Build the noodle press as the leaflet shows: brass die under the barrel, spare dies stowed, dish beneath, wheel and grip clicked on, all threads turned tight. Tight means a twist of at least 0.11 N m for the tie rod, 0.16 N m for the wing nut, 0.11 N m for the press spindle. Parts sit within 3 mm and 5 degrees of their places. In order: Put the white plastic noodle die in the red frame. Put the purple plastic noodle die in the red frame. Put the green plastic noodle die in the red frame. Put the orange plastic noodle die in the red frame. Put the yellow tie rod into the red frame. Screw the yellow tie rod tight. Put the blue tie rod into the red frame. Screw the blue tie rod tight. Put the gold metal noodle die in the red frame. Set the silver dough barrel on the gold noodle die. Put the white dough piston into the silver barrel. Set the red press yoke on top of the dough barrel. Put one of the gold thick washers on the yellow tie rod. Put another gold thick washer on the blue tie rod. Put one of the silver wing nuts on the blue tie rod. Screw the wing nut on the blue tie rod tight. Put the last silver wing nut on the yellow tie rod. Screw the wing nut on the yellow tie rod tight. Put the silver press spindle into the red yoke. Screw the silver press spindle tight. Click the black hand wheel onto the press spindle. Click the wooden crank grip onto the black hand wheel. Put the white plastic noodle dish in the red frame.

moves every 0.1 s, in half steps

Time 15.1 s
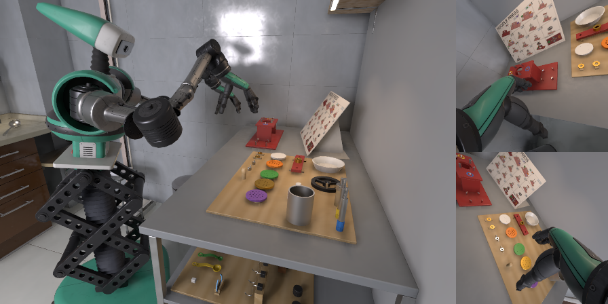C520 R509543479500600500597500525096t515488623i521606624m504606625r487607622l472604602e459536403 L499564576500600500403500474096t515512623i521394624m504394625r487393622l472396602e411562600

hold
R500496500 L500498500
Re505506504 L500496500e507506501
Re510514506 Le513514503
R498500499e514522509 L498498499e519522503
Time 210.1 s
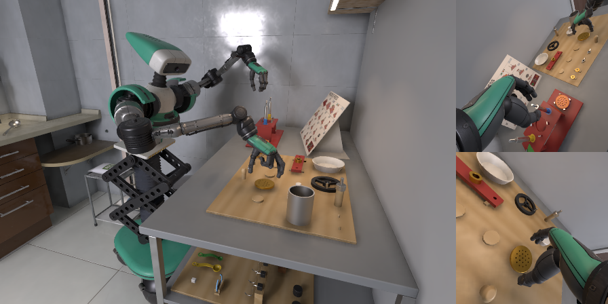C520 R533594458497599490595500470086t515496624i524597626m507597625r490540566l479539560e431556443 L537536592503600498427504568029t516475624i524432626m506432625r490460566l478461559e476529671

L457466498498444499500
L456466497498446499500
L459468497498450499500
L466472497497456500500e507480485
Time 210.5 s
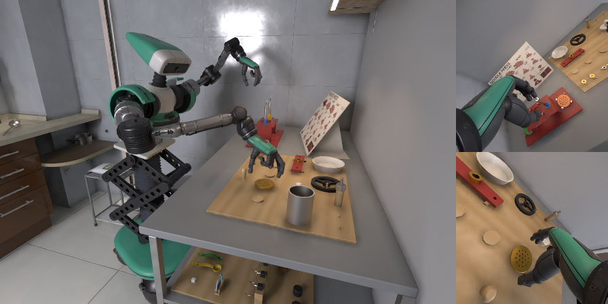C520 R533594458497599490595500470086t515496624i524597626m507597625r490540566l479539560e431556443 L529530591505600498407506537029t516475624i524432626m506432625r490460566l478461559e474524671

L481484497500472500500e509490489
hold
hold
hold
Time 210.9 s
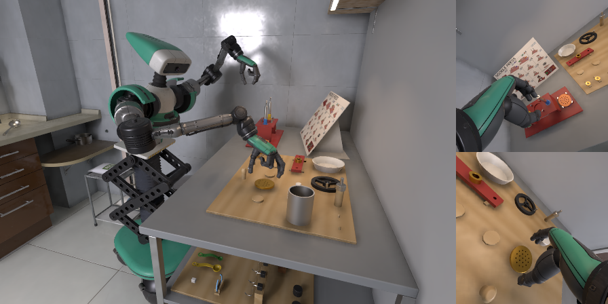C520 R533594458497599490595500470086t515496624i524597626m507597625r490540566l479539560e431556443 L527529591505600499404506529029t516475624i524432626m506432625r490460566l478461559e475523669

R500510497
R501524496
R501534496
R500534497
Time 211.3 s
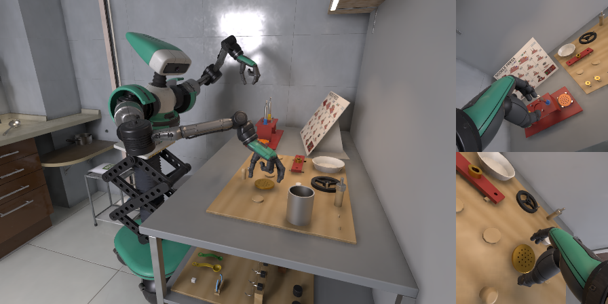C520 R533599457497599490595500470086t515496624i524597626m507597625r490540566l479539560e431557443 L527529591505600499404505529029t516475624i524432626m506432625r490460566l478461559e475523669

R500534500
R500530500
R500518500
hold
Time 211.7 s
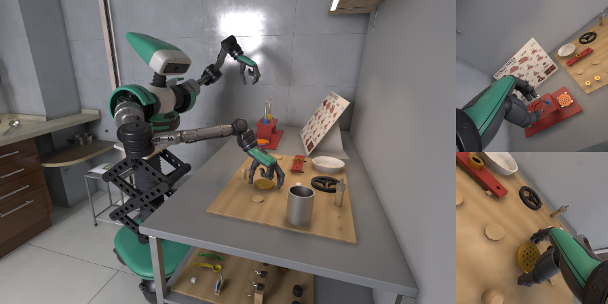C520 R533604457497599490595500470086t515496624i524597626m507597625r490540566l479539560e430559443 L527529591505600499404505529029t516475624i524432626m506432625r490460566l478461559e475523669

hold
Rt500503500i500498500m500497500
Rt500509500i500492500m500491500
Rt500512500i500489500m500488500
Rt500502500i499500500m500499500
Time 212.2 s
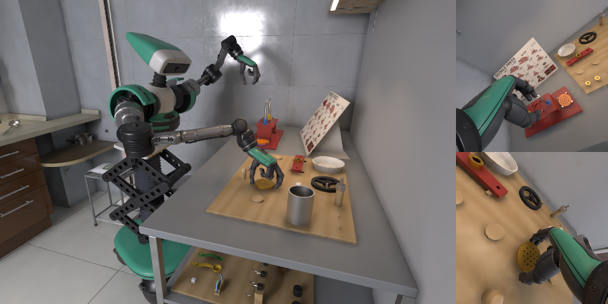C520 R533604457497599490595500470070t515504624i524589626m507589625r490540566l479539560e430559443 L527529591505600499404505529029t516475624i524432626m506432625r490460566l478461559e475523669

Rt500506500i500498500m500498500r500500499l500500499
Rt500512500i500496500m500495499r500500497l501500497
Rt500516500i500492500m500492499
Rr500500497l501501497
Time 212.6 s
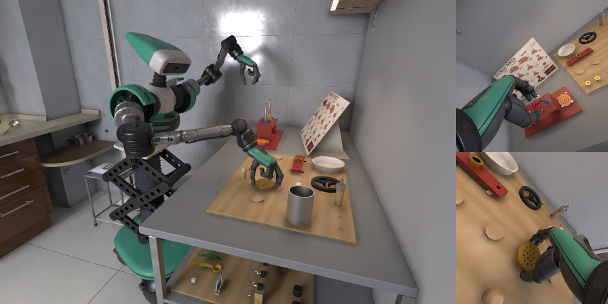C520 R533604457497599490595500470066t515508625i524588626m507588625r490540563l479539557e430559443 L527529591505600499404505529029t516475624i524432626m506432625r490460566l478461559e475523669

Rt501514499i499493500m500491499r500500497
Rr500500497l500500498
Rr500500497l500500498
Rl500500498
Rr500501497l500501498
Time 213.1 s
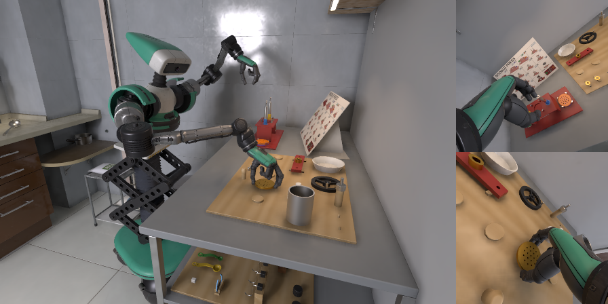C520 R533604457497599490595500470065t515508624i524588625m507588625r490540559l479540554e430559443 L527529591505600499404505529029t516475624i524432626m506432625r490460566l478461559e475523669

R500496500
R500480500
R500458503r499501499l500501499
R501434514500502500500
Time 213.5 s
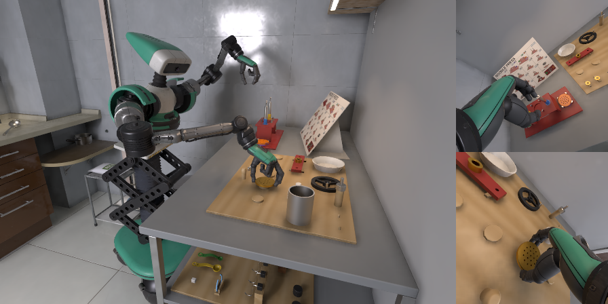C520 R533601457497599490595500470065t516508624i523588625m507587625r490541557l478541552e430558443 L527529591505600499404505529029t516475624i524432626m506432625r490460566l478461559e475523669

R503422531500504500500
R508424559500506500500r500501499l500501499
R513432581500508500500
R517438595500510500500
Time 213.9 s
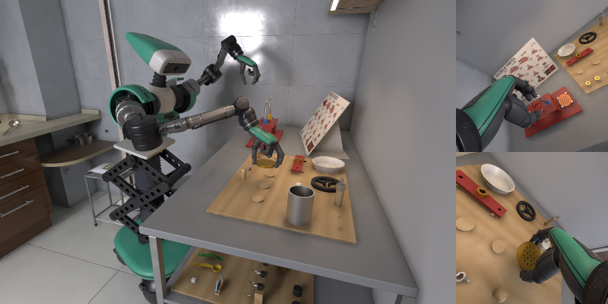C520 R535586468497599490594500466065t516508624i523588625m507587625r490542556l478542551e437554446 L527528591505600499404505529029t516475624i524432626m506432625r490460566l478461559e475523669

R516438597500510500500
R514438595499510502500
R514438595499510502500
R514440595500510500500
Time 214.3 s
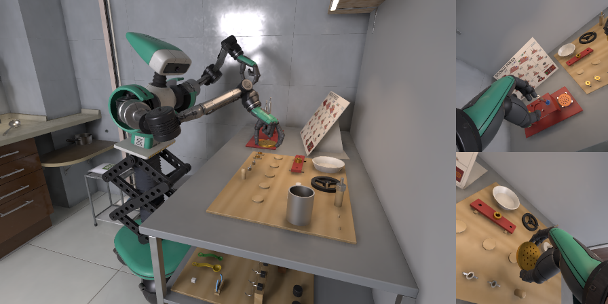C520 R538574487496599490591500459065t516508624i523588625m507587625r490543556l478542551e450548455 L527529591505600499404505529029t516475624i524432626m506432625r490460566l478461559e475523669

R514440595500510500500
R514440595500510500500
R514438595500510500500
R514438595500510500500
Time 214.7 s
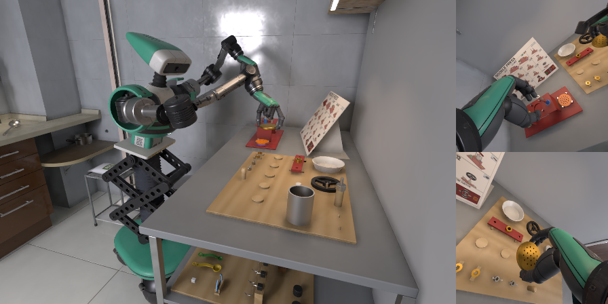C520 R542562507495599491588500452065t516508624i523588625m507587625r490543556l478542551e461540469 L527529591505600499404505529029t516475624i524432626m506432625r490460566l478461559e475523669

R514438595500510500500e536448585
R514440595500510500500e524426590
R514442592500510500500e512418594
R512444583500508497500e504428592 L497498500e499500502
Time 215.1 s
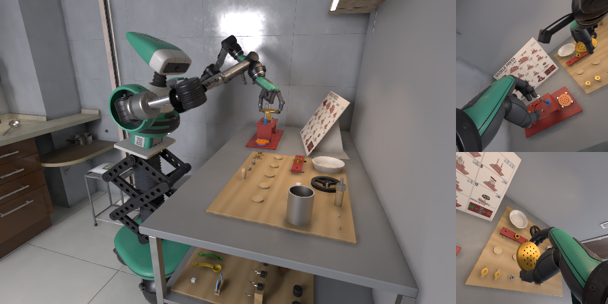C520 R545549526494599491584501446065t516508624i523588625m507587625r490543556l478542551e467526488 L527528591505600499404505529029t516475624i524432626m506432625r490460566l478461559e475522669

R509456567500506497500t499514499i500493500r500501500e502452582 Le502506501
R506470539501504498500e499470551
hold
hold
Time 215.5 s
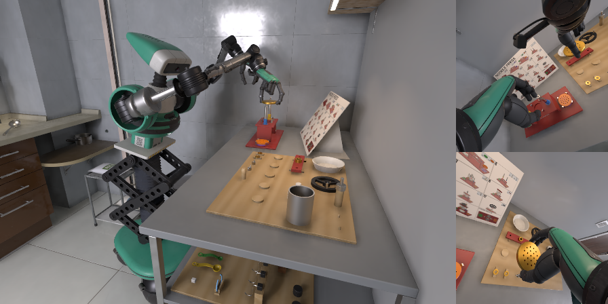C520 R546544536494599492582500443065t515508624i524588625m507587625r490543556l478542551e467520500 L527529591505600499404505529029t516475624i524432626m506432625r490460566l478461559e475523669

hold
hold
hold
B501500504
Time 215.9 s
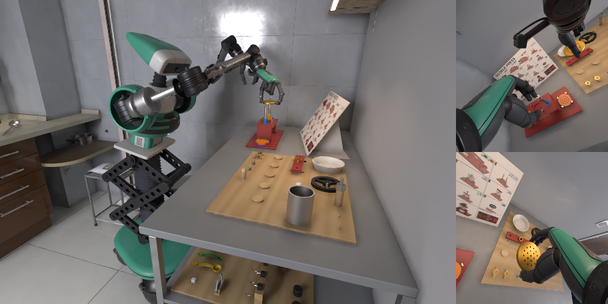C520 R546544536494599492582500443065t515508624i524588625m507587625r490543556l478542551e467520499 L527529591505600499404505529029t516475624i524432626m506432625r490460566l478461559e475523669

B502500514
B505499528
R500498503t501515499 B508498542
B510497555
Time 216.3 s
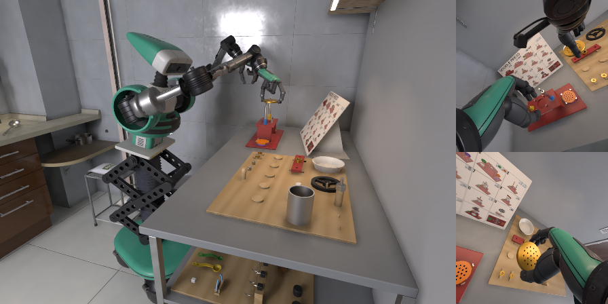C520 R550544546495599492586500450065t515508624i524588625m507587625r490543556l478542551e474520503 L527528599505600499403505522029t516475624i524432626m506432625r490460566l478461559e469523673

B511497565
B513497573
B514498576
B513498576
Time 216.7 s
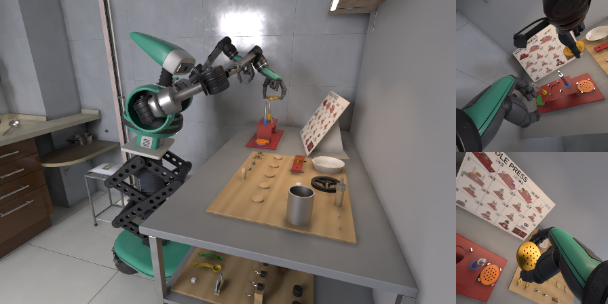C520 R556544574496599491595500468065t515508624i524588625m507587625r490543556l478542551e490520518 L523528622505600500400505502029t516475624i524432626m506432625r490460566l478461559e451523683

B512498572
B512497565
B510497555
B507498542
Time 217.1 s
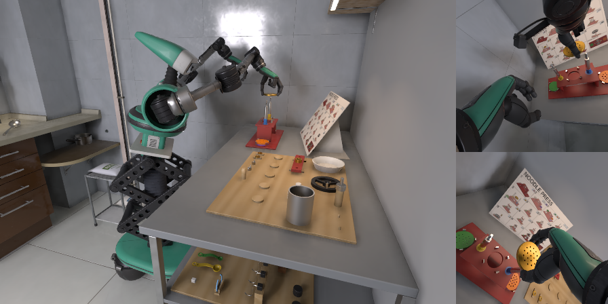C520 R556544602498599490599500486065t515508624i524588625m507587625r490543556l478542551e502520533 L515529642505600501402505483029t516475624i524432626m506432625r490460566l478461559e433523689

B505499527
Rt502515499i499493500 B503500512
hold
hold
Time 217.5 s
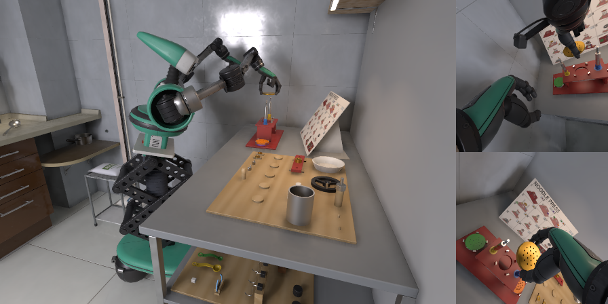C520 R556544609499599490600500491065t516508624i524588625m507587625r490543556l478542551e504520538 L512529648505600501402505479029t516475624i524432626m506432625r490460566l478461559e428523690

hold
hold
hold
R500518500
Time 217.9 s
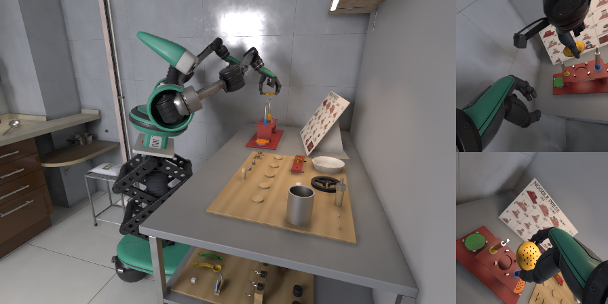C520 R556544609499599490600500491065t516508624i524588625m507587625r490543556l478542551e505520538 L512529647505600501402505479029t516475624i524432626m506432625r490460566l478461559e428523690

R498542499
R500568497t499515499m500493499
R500580497
R500588497
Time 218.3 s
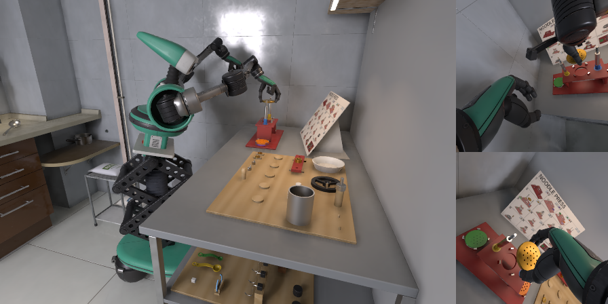C520 R556556608499599490600500491065t516508624i524588625m507587625r490543556l478542551e508525535 L512529647505600501402505479029t516475624i524432626m506432625r490460566l478461559e428523690

R498586499
R498574499
R498556499
R498528499
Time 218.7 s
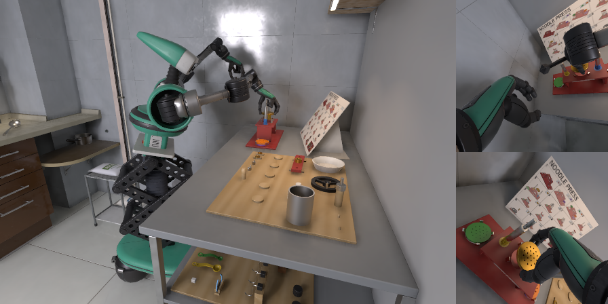C520 R556572608499599490600500491065t515508624i524588625m507588625r490543556l478542551e511532532 L512529647505600501402505479029t516475624i524432626m506432625r490460566l478461559e428523690

R497508500
hold
hold
R500502500498500499500
R500506500
